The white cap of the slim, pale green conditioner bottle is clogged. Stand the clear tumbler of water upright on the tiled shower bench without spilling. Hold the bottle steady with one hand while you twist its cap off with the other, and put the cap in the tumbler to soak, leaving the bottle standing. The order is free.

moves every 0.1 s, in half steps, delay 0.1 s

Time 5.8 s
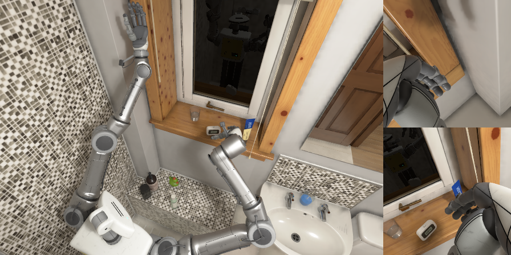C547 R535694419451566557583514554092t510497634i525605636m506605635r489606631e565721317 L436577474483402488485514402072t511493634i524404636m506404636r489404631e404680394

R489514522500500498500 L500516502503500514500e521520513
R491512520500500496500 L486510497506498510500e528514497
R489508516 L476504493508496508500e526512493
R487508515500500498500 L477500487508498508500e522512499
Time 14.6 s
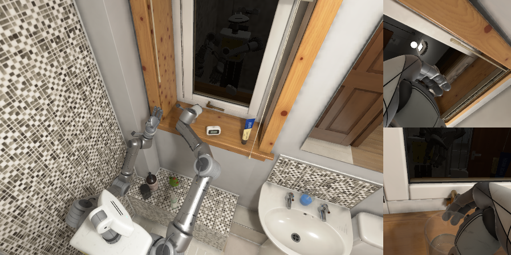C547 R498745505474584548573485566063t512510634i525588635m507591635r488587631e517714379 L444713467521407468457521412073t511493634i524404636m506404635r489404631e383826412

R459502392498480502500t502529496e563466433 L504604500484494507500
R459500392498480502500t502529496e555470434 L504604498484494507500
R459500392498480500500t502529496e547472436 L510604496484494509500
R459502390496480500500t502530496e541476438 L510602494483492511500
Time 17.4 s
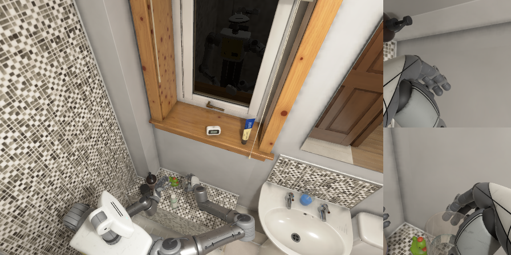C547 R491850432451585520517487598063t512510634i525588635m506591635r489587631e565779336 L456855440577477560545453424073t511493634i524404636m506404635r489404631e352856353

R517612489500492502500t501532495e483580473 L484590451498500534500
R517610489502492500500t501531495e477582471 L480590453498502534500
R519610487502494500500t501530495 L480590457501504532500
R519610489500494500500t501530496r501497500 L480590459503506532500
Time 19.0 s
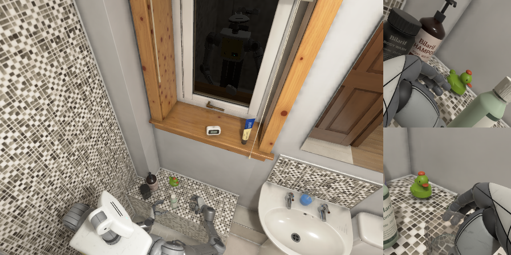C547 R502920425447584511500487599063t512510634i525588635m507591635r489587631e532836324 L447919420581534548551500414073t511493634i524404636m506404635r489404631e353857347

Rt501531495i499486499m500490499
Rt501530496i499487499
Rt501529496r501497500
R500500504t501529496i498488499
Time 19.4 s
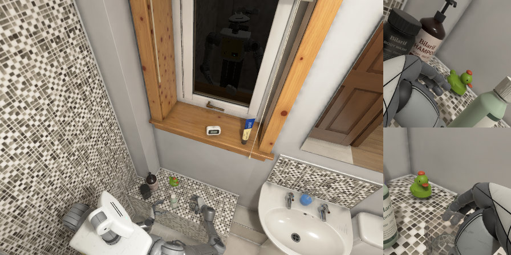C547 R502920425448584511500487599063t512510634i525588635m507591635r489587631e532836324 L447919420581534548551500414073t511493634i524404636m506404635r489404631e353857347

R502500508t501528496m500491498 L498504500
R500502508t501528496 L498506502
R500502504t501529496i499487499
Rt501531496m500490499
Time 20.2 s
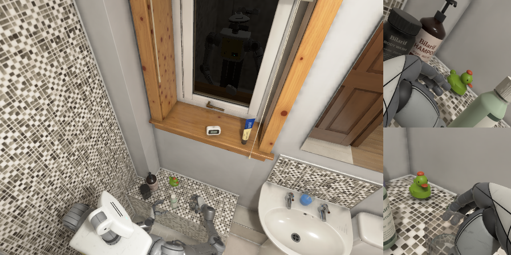C547 R503920426448584511500487599063t512510634i525588635m507591635r489587631e532836325 L447919420581534548551500414073t511493634i524404636m506404635r489404631e353857347

R500524502t502533494 L547522530
R500528502t502532495 L564526541
R500524502t502531495i499486499 L572524545
R500518502t501530495m499490498 L574516543
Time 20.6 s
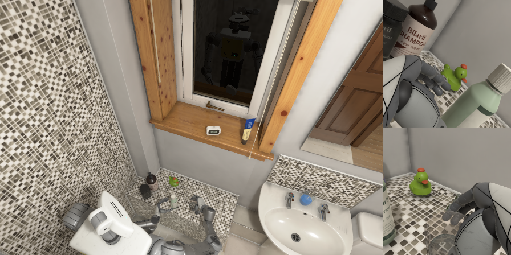C547 R503925427447584512499486599063t512510634i525588635m507591635r489587631e528839327 L458923427581533548551500414073t511493634i524404636m506404635r489404631e364857353

R500514502t501529496i498487499 L566508537
R500514500t501529496i498487499 L553504530
R498512500t500515499i499493500m500495500r500498500 L539504524t500498500i500502500m500503500r500504500e537488528
R500508500t500501500i501500500m501500500r501500500 L531506517t501496500i500503500m500505500r500505500e527488527
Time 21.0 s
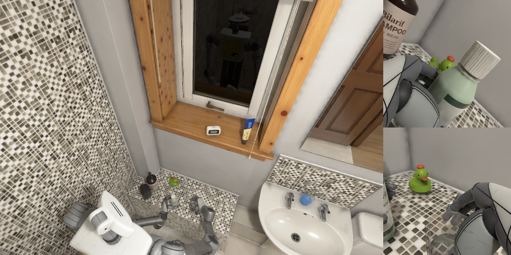C547 R503928427447584512499486599064t512510634i525588635m506591635r489587631e524840329 L470924434581534548551500414073t511493634i524404636m506404635r489404631e381855361

Rt500499500m501501500r500501500 L522506511i500503500m500505500r500505500e513494519
Ri500501500m500501500 Lt501497500i500503500m500505500r500505500e498498506
Rm500501500r500501500 Lt501497500i500503500m500505500r500505500
Rt500499500i499501500m500501500r500502500 Lt501496500i500504500m500505500r500505500
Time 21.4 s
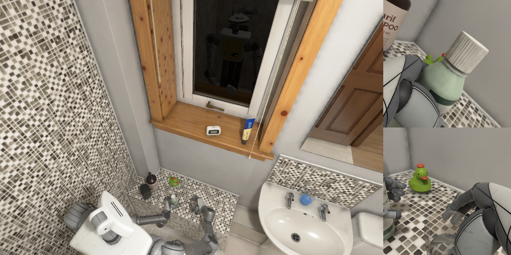C547 R503928427447584512499486599068t512507634i526590635m507593635r489588631e524840329 L474924436581534548551500414063t512489634i524408636m506411635r489411631e387853365

Rt499496500i500505500m500505500r500505500 Lt501496500i500504500m500505500r500505500
Rt499493500i500510500m500508500r500510500 Lt501496500i500504500m500505500r500505500
Rt499492500i499513500m500510500r500512500 Lt501496500i500504500m500505500r500505500
Ri499509500m500508500r500510500 L500508502t501496500i500505500m500505500r500505500
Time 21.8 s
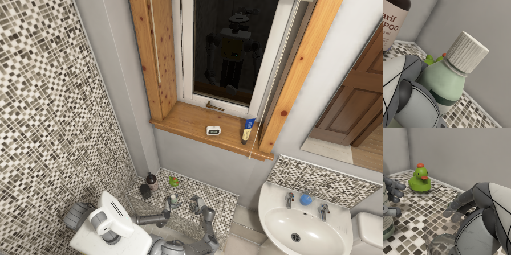C547 R503928427447584512499486599080t511502634i525599636m507599635r489596631e524840329 L474924436581534548551500414053t513484634i524413636m506417635r489417631e387853365

Ri500503500m500503500 Lt501496500i500505500m500505500r500505500
L502506502t501496500i501506500m500505500r500505500
Ri500499500 Lt501496500i501506500m500505500r500505500
Lt501496500i500506500m500505500r500505500
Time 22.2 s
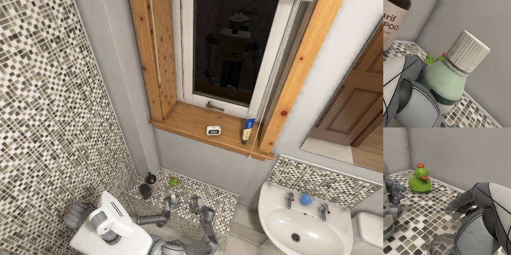C547 R503928427447584512499486599090t510498634i525604636m507604635r489604631e524840329 L474924437581534548551500414041t514479634i525420636m506424635r489424631e388852365

Lt501496500i500506500m501505500r500504500
Lt501496500i500506500m501505500r500504500
Lt501496500i500507500m500505500r500504500
Lt501496500i500507500m500505500r500504500
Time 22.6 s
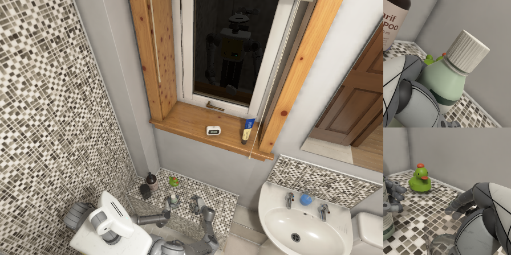C547 R503928427447584512499486599090t510498634i525604636m507604635r489604631e524840329 L474924437581534548551500414029t514474634i525428636m507430635r489430631e388852365

Lt501496500i500507500m500505500r500504500
R500500502 Lt500501500i500501499m500505500r500504500
R500478500 Lm500505500r500505500
R500452500 Lt500501500m500505500r500505500
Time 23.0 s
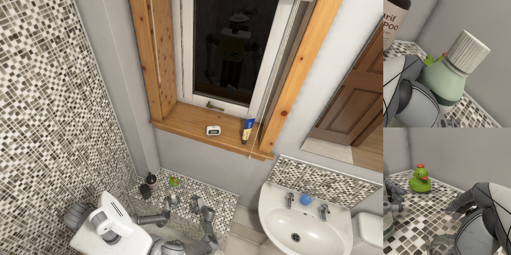C547 R503927427447584512499486599090t510498634i525604636m507604635r489604631e524840329 L474924437581534548551500414022t515473634i525433635m507437636r489435631e388852365

R500422500 Lm500505500r500505500
R494402504500502498500t500501500i500499500m500498500r500499500 Li500499500m500506500r500505500
R478394507494510494500t501504500i500495500m500495500r500495500 Lt501492499i499502500m500502499r500502500
R459396512491518488500t501507500i500492500m500492500r500492500 Lt502476494i498511497m499504497r500503499
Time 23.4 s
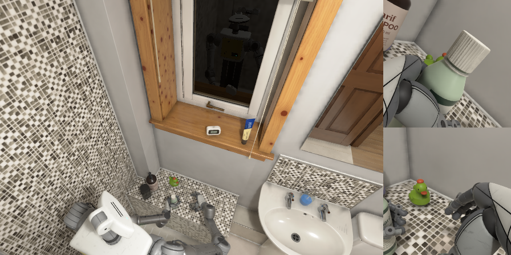C547 R502910427449585512501486599088t510499634i525603636m507603635r489603631e538832324 L474924437581534548551500414019t515473634i525432635m507443636r489440632e388852365

R447402514489524483500t502509500i500490500m500490500r500490500 Lt504463486i498519493m499507495r500506498
R443410514489528481500t502510500i500490500m500489500r500490500e555344617 Lt504465484i498519492m499508495r500508497
R444424510487528479500t502511500i500490500m500489500r500489500 Lt502471487i498515494r500509496
R444436506485528477500t502510500i500496500m500495500r500495500 Lt501476490i498512496m500502499r500510496
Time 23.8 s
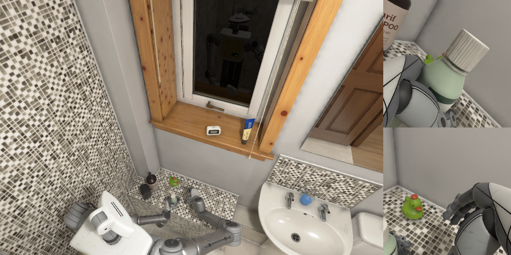C547 R492890430462591514519492598064t512510634i525590636m507590635r489590631e553807337 L474924437581534548551500414000t518458630i524441631m505450630r489441631e388852365

R440454499483528477500t501503500i500495500m500495500r500496500 Lt501477490r500508496
R438470497483528477500t500503500 Lt501476490r500507497
R434488495483528475500t500505499i500495499e438472593 Lt500475490r500506498
R432502491483528475500t500499500i500499500e426488589 Lt500475490r500504498
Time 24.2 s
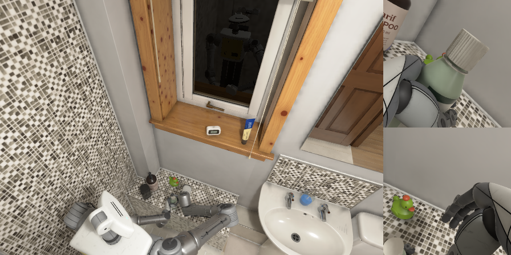C547 R482882430479597511539498592051t513517634i525584636m507584635r489585631e549794356 L474924437581534548551500414000t517459630i523441632m506451630r489443629e388852365

R432512489483526475500t500499500 Lt500475490r500505498
R437516487485524477500t500499500 Lt500475490i499511496
R448514492489520481500 Lt499475490
R462510494493514488500 Lt499475490
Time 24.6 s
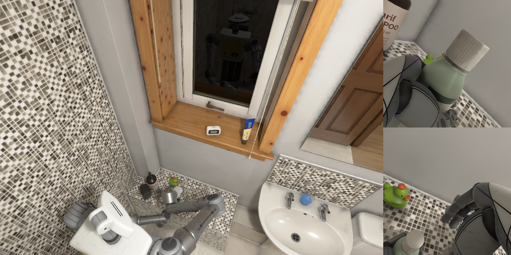C547 R470884427496600503556500583049t513518634i525584636m507583635r489585631e533796371 L474924437581534548551500414000t517459630i523441632m506451630r489443629e388852365

R478506497496508494500 Lt499475490
Lt499476490
Lt498476490
Lt498476490
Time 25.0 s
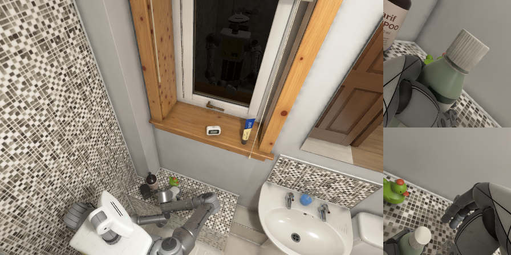C547 R467884426500600501560500580049t513518634i525584636m507583635r489585631e526799374 L474924437581534548551500414000t517459630i524441631m506451630r489443629e388852365

R496502500 Lt498476490r500506498
Lt498476491i499510497
R496502498 Lt497476491
Lt497476490r501506497
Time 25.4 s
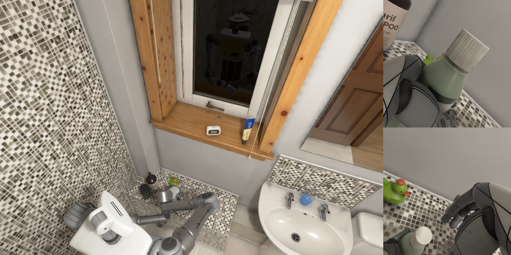C547 R467884426500600501560500580049t513518634i525584636m507583635r489585631e526799375 L474924437581534548551500414000t517460630i524441632m506451630r488443630e388852365

R496502498 Lt497476490
Lt497476490
Lt496476491r500505498
Lt496477491
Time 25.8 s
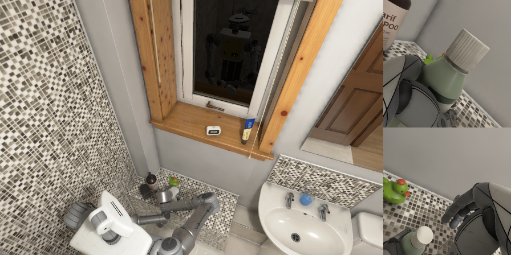C547 R466885426500600501560500580049t513518634i525584636m507583635r489585631e526799375 L474924437581534548551500414000t517459630i524441632m506451630r489444629e388852365

R498510506 Lt496476491
R491526520e483496513 Lt496476491
R489540526498500500500 Lt496476491
R491548524 Lt496476490
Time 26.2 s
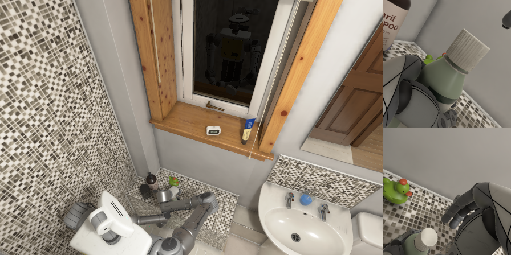C547 R465888429500600500560500580049t513518634i525584636m507583635r489585631e524800375 L474924437581534548551500414000t517460630i524441632m506451630r489444629e388852365

R493548514t500503501i500496500m500496500r500496500 Lt495476490
R496544506t501506501i500493500m500493500r500493500 Lt495476490
R498532500t501509500i500490500m500490500r500490500 Lt495477491
R498516498t502510500i500490500m500490500r499490500 Lt495477491
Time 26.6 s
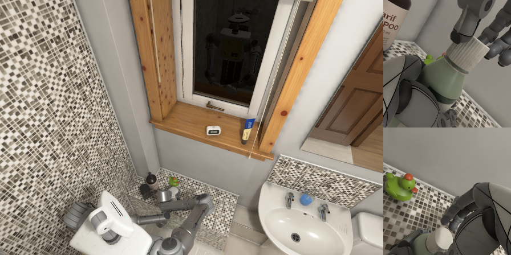C547 R465897432500600499560501580040t514522634i525578636m507578635r489579632e518806375 L474924437581534548551500414000t517459630i524441632m506451630r489444629e388853365

Rt501504500i500494500m500495500r499495500 Lt494477491
Rt500499500i500499500m500499500r500495500 Lt494477491
Rt501514496i499492497m499496498r500495500 Lt494477491
Rt503528491i498485495m499493497 Lt494477491
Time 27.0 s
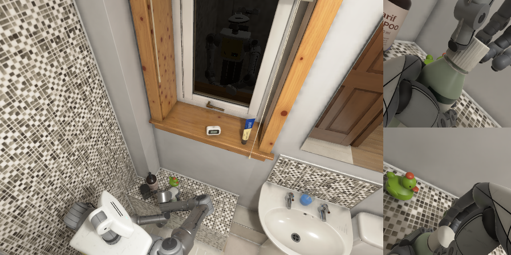C547 R464898431500600500560500580029t515526634i525572636m507572636r489571632e518807375 L474924437581534548551500414000t517460630i524441632m506451630r489444629e388853365

R500502500t503534487i498481493m499490496 Lt494477491r500506497
R502502500t503532488 Lt493477491
Rt503531489i498480494m500489497r500498500 Lt493477491i499510496r500505498
Rt503530489m500490497 Lt493477491
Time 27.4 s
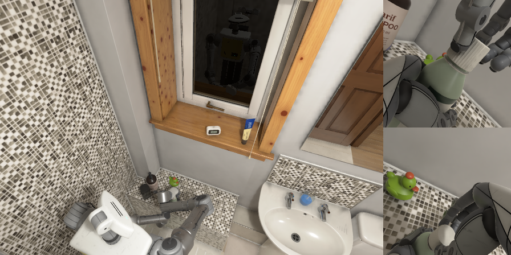C547 R465898431500600500560501580025t515530633i525572635m506571635r488567631e518807375 L474924437581534548551500414000t517460630i524441632m506451630r489444628e388853365

Rt502528490i498482494 Lt493477491
Rt502524492i498485495m500492497 Lt493477491i499508497
Rt502526491i497483494 Lt492477491
Rt503537485i497477492m500488495 Lt492477491i499508498
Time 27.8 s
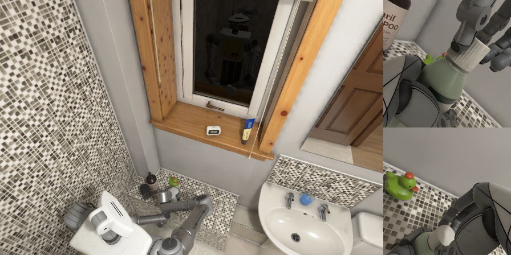C547 R465898431500600500560500580025t515530634i526571635m506571635r488566631e518807375 L474924437581534548551500414000t517459630i524442631m506451630r489444629e388852365

R500502498500498498500t504539483i497476491e504482508 Lt492478491
R500502498500488498500t504540483i497474491m500486495r500499500e510476508 Lt492478491
R500502500500474500500t504540483r500498500 Lt492478492
R500500500500458500500t504539483i495474490 Lt492478491
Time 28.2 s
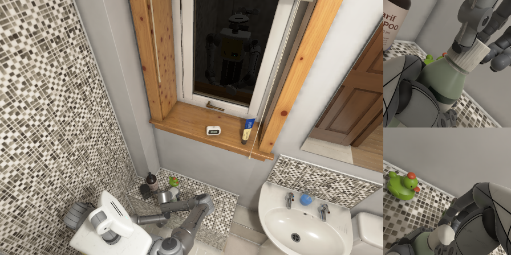C547 R465898431500600500555500583024t515531634i527570636m506571635r488565631e518806375 L474924437581534548551500414000t517460630i525440632m506451630r489444629e388852365

R500502500500444500500t504539483m500485494e540456502 Lt492477491
R500502500500424502500t504538483 Lt492477491
R500502498500406502500t504538483e552438498 Lt492478491
R500502498500396502500t504539483 Lt492477491
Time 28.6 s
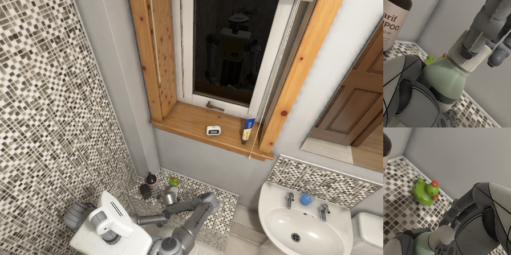C547 R465898432501600500514500599024t515531634i525571636m505570636r488564631e525800375 L474924437581534549552500414000t517460630i525440632m506451630r489444629e389852365

R500502498500394502500t503539483e540444498 Lt492478491r500505498
R500502498500396502500t503539483 Lt492478491i498510496
R500502498500396502500t503539483i497475490m501486494 Lt492478491
R500502498498396502500t503538483 Lt492478492
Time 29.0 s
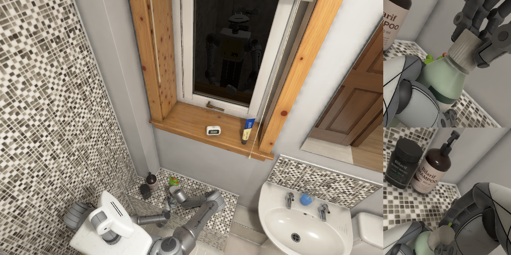C547 R465898432501600501444500583024t515530634i525570636m505571636r488564631e532792374 L474924437581534548551500414000t517459629i525441631m506451630r489445628e388852365

R502502498498398502500t503538484i496476491 Lt492478492
R502502498498398500500t503538484 Lt492478492i499508498
R500504498498398500500t503538484 Lt492477491
R500504498498398500500t503538484i496477491 Lt492477491
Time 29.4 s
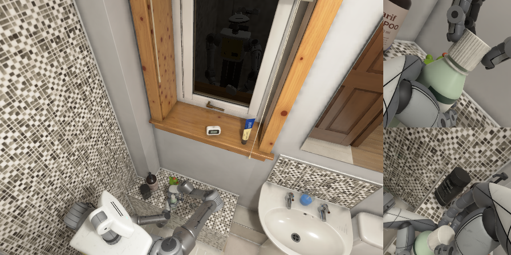C547 R465898431500600501403500524024t515530634i526570636m506571635r488564631e529793375 L474924437581533548551500414000t517460630i525441632m506451630r489445629e388852365

R500502498498400500500t503537484m500487495 Lt492477491
R500502498498418498500t503537484 Lt492477491r500505497
R500502500500440498500t503538484 Lt492477491
R500502500500466498500t503538484i497476491 Lt492478491
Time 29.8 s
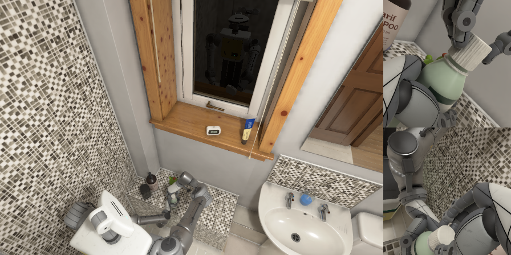C547 R465898431499600500408499462024t515530634i525570636m506570635r488564631e514797382 L474924437581533548551500414000t517459630i525441632m506451630r489445628e389852365

Rt503538484m500486495 Lt492478491r500504498
Rt503538484 Lt492478492
Rt503538484 Lt492478492
Rt502529490i496482494m500490496 Lt492478492
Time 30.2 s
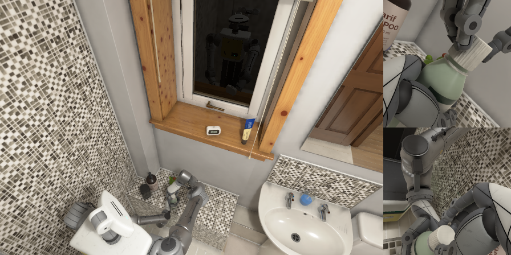C547 R465898431499600500412499453024t515530634i527570635m506571635r488564631e509798384 L474924437581533548551500414000t517459630i525441632m506451630r490445628e389852365

Rt500510498i499494499m500496499 Lt492477491
Rt500499500i501500500m500501500 Lt492477491
Ri501501500r500501500 Lt492478491
R500504498500500498500m500501500r500502500 Lt492478491r500503499
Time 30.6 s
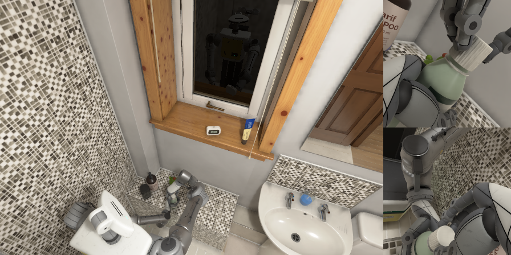C547 R465898431499600500412499453027t515527634i527571636m506572636r488564631e509798384 L474924437581533548551500414000t517459630i525441632m506451630r489445628e389852365

Rt500501500i499501500m500501500r500502500 Lt492478491i498509496
R498502500t500498500i499503500m500503500r500504500 Lt492478492
Rt499496500i499506500m500505500r500507500 Lt492479492r500504498
Ri499504500r500510500 Lt492478492i499508498
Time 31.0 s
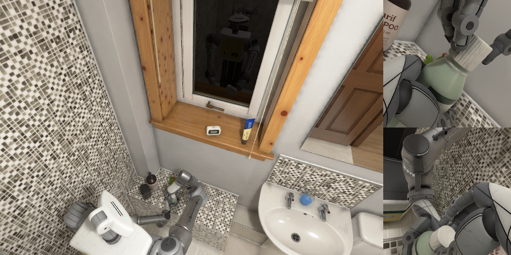C547 R465898431500600500412500453032t514526634i526573636m506574636r488567631e508798384 L474924437581534548551500414000t517459629i524442631m506451630r490445628e388852365

Rt500499500m500501500 Lt492478491
R500502500500506500500r500505500 Lt492478492
R500502500500542500500t500499500i499502500m500502500r500504500 Lt492478492
R500500500500582500500m500502500 Lt491478492
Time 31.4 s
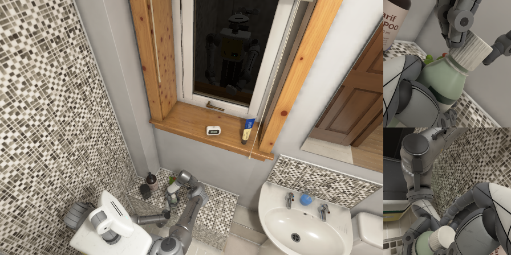C547 R465898432500600500410500457036t514524634i525576636m506577636r488577631e509798384 L474924437581534548551500414000t517459630i525441632m506451630r490445628e388852365

R500498498502604500500 Lt492478491r499503499
R498498498502608500500 Lt492478491
R496498498502608502500 Lt491478491
R496498500502608502500 Lt491478491r500504498
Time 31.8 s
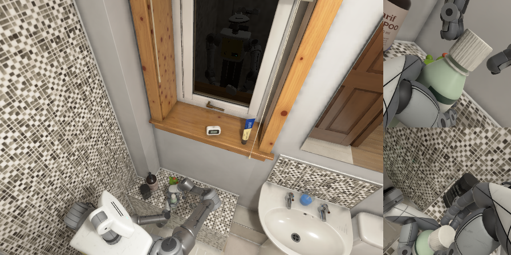C547 R465898432501600499404501527039t514523634i524578636m506579636r488579632e526794377 L474924437581534548551500414000t517459629i525441632m506451630r489445628e388852365

R498498500502608502500 Lt491478491
R498500500502608500500 Lt491478491
R498500498502608500500 Lt491478491
R498500498502608498500 Lt491478491i498510496r500503499
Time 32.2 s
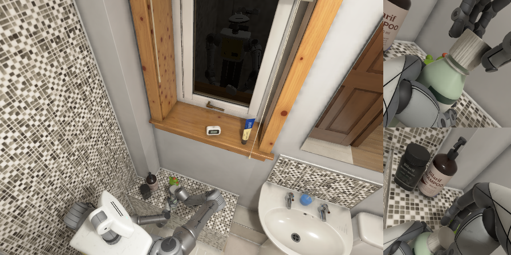C547 R465897432499600499451500587039t514523634i524578636m506579636r488579632e532790375 L474924437581534548551500414000t517459629i525441632m506451630r489445627e388852365

R498502498500608498500e467520515 Lt491478491
R498502498500606498500t500503500i500497500m500498500r500498500 Lt491478491
R498502498500606496500t501506500i500494500m500494500r500495500e447538514 Lt491478491
R498502496500600496500t501506500i500494500r500495500 Lt491478491
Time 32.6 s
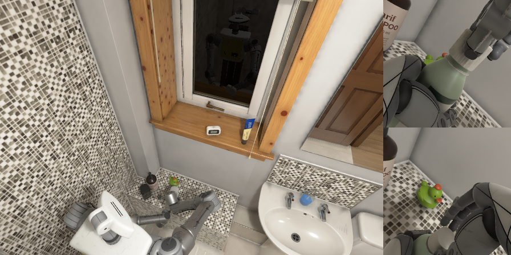C547 R465897432498600500525501597037t514524634i524577636m506577636r488578631e526797376 L474924437581534548551500414000t517459629i524442631m506451630r489445628e388852365

R496500496500566496500t501505500i500495500m500495500r500495500e459522512 Lt491478491
Rt500504499i500498499m500500499r500494500 Lt491478491
Rt501510497i499494497m500499498 Lt491478491
R498502500t501516495i499490497m500497498 Lt491478491
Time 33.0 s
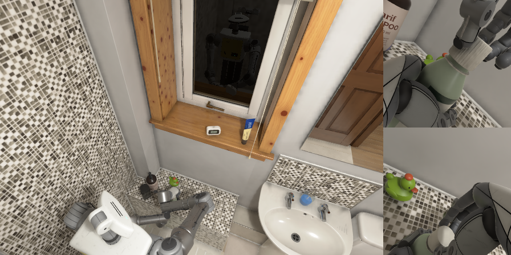C547 R465897431499600500560500580029t515528634i525573636m506573635r488570632e518804377 L474924437581534548551500414000t517459629i524442631m506451630r489445628e388853365

Rt501516495 Lt491478491
R498500500500494498500t501515496i499489497m500495499r500499500 Lt491478491
R500500500500458500500t501515496i499488497m500494499 Lt491478491
R500498500500418500500t501515496r500499500e552442500 Lt491478491r500504498
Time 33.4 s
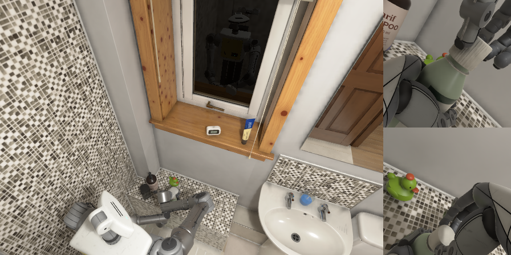C547 R464897432500600500556500583026t515531633i525573635m506573635r488568631e518803377 L474924437581534548551500414000t518459629i524442631m506451630r489445628e388853365

R500498500500398500500t501516496 Lt491478491
R500498498500392502500t501516496i498489497e556432496 Lt491478491
R500498498500392502500t501516495 Lt491478491
R500498498500392502500t501517495 Lt491478491
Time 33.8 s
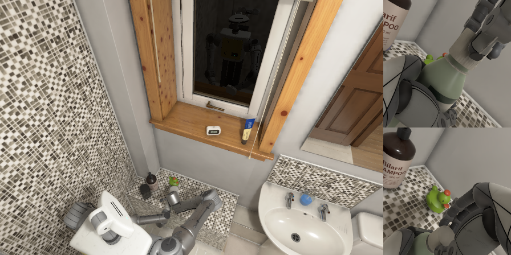C547 R465897432501600500487500599026t515530634i525572635m506572635r488568631e527794376 L474924437581534548551500414000t518459629i524442631m506451630r489445627e388852365

R500498498498392504500t501517495 Lt491478491r500503499
R500496498498392502500t501517495m500496498 Lt491478491
R500496498498392502500t501517495 Lt491478491
R500498500498392502500t501517495e477506513 Lt491478491
